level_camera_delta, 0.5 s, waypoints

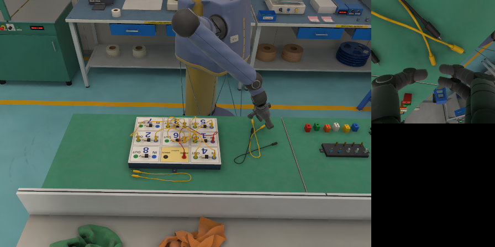R 471 1148 1245, 35 90 26, -37 -12 92, 22, tips 0 -23 159, 15 22 160, -15 22 160. Base. Camera 1194, 1 68 73, 100 -2 0

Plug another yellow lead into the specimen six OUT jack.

R495536497500503502499t500500500i500500500m500500500
